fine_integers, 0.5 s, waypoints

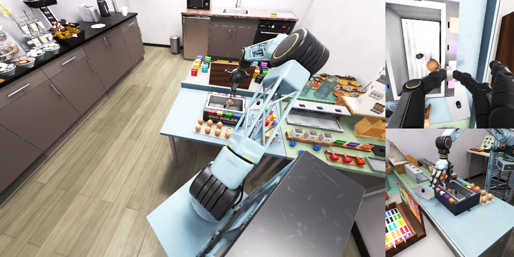R 504 -680 938, 19 -3 -98, 57 -81 14, 10, tips 0 -18 176, 30 98 175, 0 15 178, -30 94 176. Camera -2 153 1584, 48 -41 -77, -65 -76 0
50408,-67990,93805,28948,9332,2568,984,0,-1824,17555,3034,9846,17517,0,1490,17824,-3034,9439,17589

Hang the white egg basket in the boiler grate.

50458,-67998,93310,28952,9335,2566,0,0,-684,17097,3034,9907,17498,0,-306,17057,-3034,9442,17585
